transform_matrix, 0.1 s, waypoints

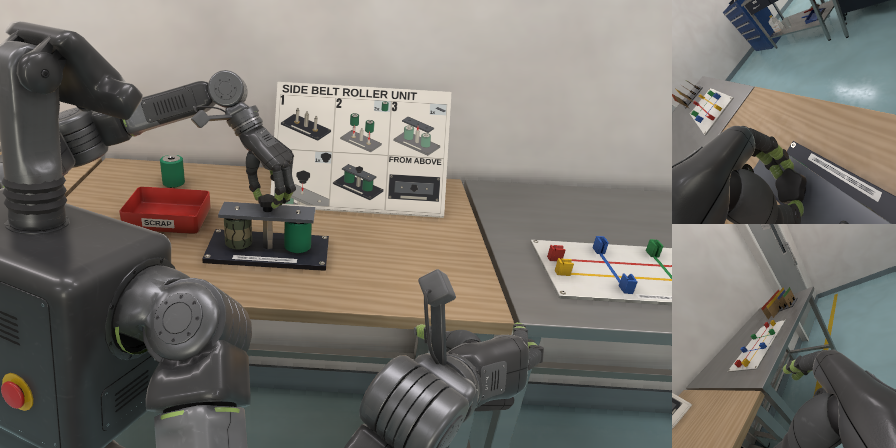R 204 -507 205, 81 40 -42, 43 -90 -2, 96, tips 15 -12 123, 23 106 124, 6 106 125, -10 40 66, -21 39 60. L 521 -36 127, 1 0 -100, 11 99 0, 31, tips 15 -23 124, 24 -70 125, 6 -69 125, -9 -40 66, -21 -39 60. Base. Camera -345 -558 643, 80 34 -49, 42 -91 5
right matrix: 0.386 0.434 0.814 0.204 0.169 -0.901 0.400 -0.507 0.907 -0.017 -0.422 0.205; gripper: 0.096; thumb: 0.015 -0.012 0.123; index: 0.023 0.106 0.124; middle: 0.006 0.106 0.125; ring: -0.010 0.040 0.066; little: -0.021 0.039 0.060
left matrix: -0.994 0.108 0.006 0.521 0.108 0.994 0.002 -0.036 -0.006 0.003 -1.000 0.127; gripper: 0.031; thumb: 0.015 -0.023 0.124; index: 0.024 -0.070 0.125; middle: 0.006 -0.069 0.125; ring: -0.009 -0.040 0.066; little: -0.021 -0.039 0.060
base: 0.000 0.000 0.000

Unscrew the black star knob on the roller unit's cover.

right matrix: 0.386 0.434 0.814 0.204 0.170 -0.901 0.400 -0.507 0.907 -0.016 -0.422 0.205; middle: 0.005 0.106 0.125
left matrix: -0.972 0.234 0.007 0.521 0.234 0.972 0.004 -0.036 -0.006 0.006 -1.000 0.126; gripper: 0.027; thumb: 0.015 -0.027 0.124; index: 0.023 -0.069 0.125; middle: 0.006 -0.068 0.125; ring: -0.010 -0.040 0.066
